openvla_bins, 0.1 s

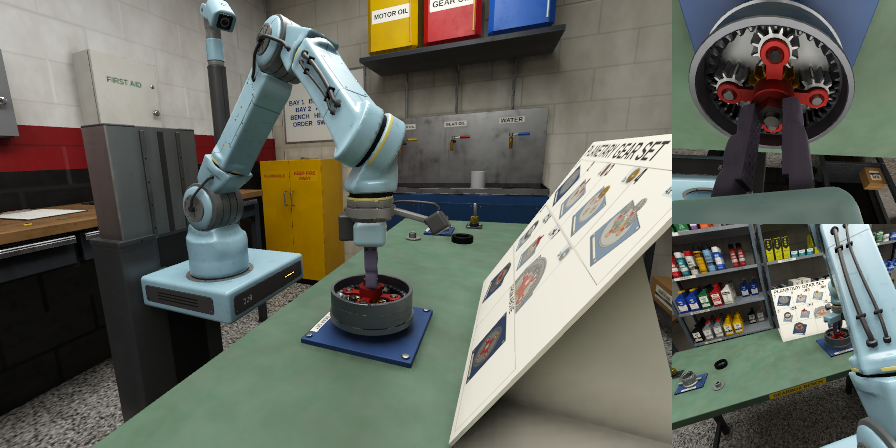R 51 78 485, 4 98 20, -15 20 -97, 18. Camera 256, -3 -98 -20

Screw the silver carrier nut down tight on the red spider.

127 128 128 129 147 132 0
